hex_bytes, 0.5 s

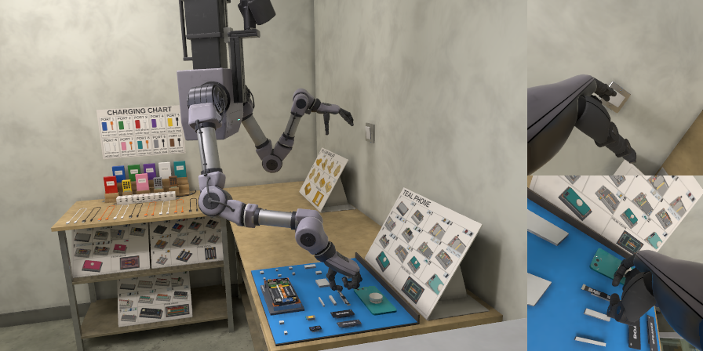R 214 624 1138, 0 100 0, 100 0 1, 4, tips 15 33 108, 22 61 109, 5 43 74, -11 40 66, -27 38 59. L 333 221 1894, 38 91 18, -92 35 17, 96, tips 15 12 123, 26 -105 124, 5 -106 125, -16 -106 122, -40 -102 103. Base. Camera 665, -1 22 98, 100 5 0

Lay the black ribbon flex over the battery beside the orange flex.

8097FE83D800800800F43800800800800800800800800800800800800800800800800800800800800800000800800800800800800800800800800800800800800800800800800
